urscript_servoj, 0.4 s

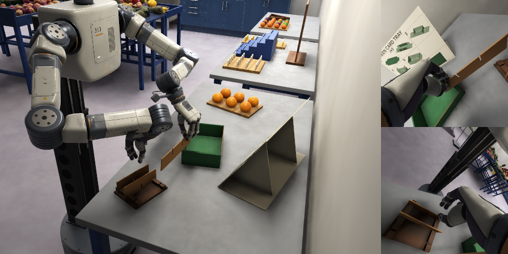R joints 47 50 -61 100 97 -103 -111, 386 -242 964, 0 0 -100, -93 36 0, 18, tips 15 30 124, 24 63 126, 6 63 126, -10 40 66, -21 39 60. L joints 59 14 -82 101 25 -84 72, 511 -66 986, 0 0 -100, -98 21 0, 0, tips 15 -39 124, 23 -54 125, 6 -52 125, -10 -42 56, -22 -41 51. Torso joints 829. Base. Camera 862 -1040 1624, -29 82 -50, 94 35 4
servoj([0.8146, 0.8716, -1.0684, 1.7503, 1.6961, -1.8060, -1.9389]) # right
rq_move(208) # right
set_thumb([0.015, 0.030, 0.124]) # right
set_index([0.024, 0.063, 0.126]) # right
set_middle([0.006, 0.063, 0.126]) # right
set_ring([-0.010, 0.040, 0.066]) # right
set_little([-0.021, 0.039, 0.060]) # right
servoj([1.0307, 0.2381, -1.4275, 1.7665, 0.4413, -1.4607, 1.2580]) # left
rq_move(255) # left
set_thumb([0.015, -0.039, 0.124]) # left
set_index([0.023, -0.054, 0.125]) # left
set_middle([0.006, -0.052, 0.125]) # left
set_ring([-0.010, -0.042, 0.056]) # left
set_little([-0.022, -0.041, 0.051]) # left
set_torso([0.829])
set_base([0.000, 0.000, 0.0000])

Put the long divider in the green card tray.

servoj([0.8040, 0.8453, -1.0862, 1.7110, 1.6673, -1.7819, -1.9641]) # right
rq_move(209) # right
set_thumb([0.015, 0.031, 0.124]) # right
set_index([0.024, 0.064, 0.125]) # right
servoj([0.9966, 0.5203, -1.3668, 1.9010, 0.4645, -1.4130, 1.2451]) # left
set_thumb([0.016, -0.051, 0.120]) # left
set_index([0.023, -0.050, 0.124]) # left
set_middle([0.005, -0.046, 0.122]) # left
set_ring([-0.010, -0.043, 0.056]) # left
set_little([-0.021, -0.041, 0.051]) # left
set_base([0.000, 0.000, -0.0001])
